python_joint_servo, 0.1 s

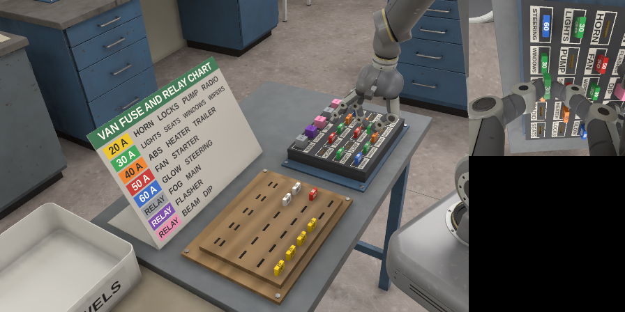R joints 13 16 -15 119 0 49 -69, 492 -185 101, 9 4 -99, 94 34 10, 1, tips 0 -13 174, 30 95 176, 0 11 177, -30 94 176. Torso joints 725. Camera -207 689 799, 69 -43 -58, -58 -81 -9
arm.servo_j([0.224, 0.287, -0.255, 2.074, 0.000, 0.859, -1.200])
arm.gripper.move(0.001)
arm.move_thumb(0.000, -0.013, 0.174)
arm.move_index(0.030, 0.095, 0.176)
arm.move_middle(0.000, 0.011, 0.177)
arm.move_ring(-0.030, 0.094, 0.176)
torso.move(0.725)

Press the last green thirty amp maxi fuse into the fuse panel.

arm.servo_j([0.304, 0.371, -0.260, 1.951, 0.010, 0.911, -1.302])
arm.gripper.move(0.000)
arm.move_thumb(0.000, 0.018, 0.156)
arm.move_middle(0.000, -0.037, 0.142)
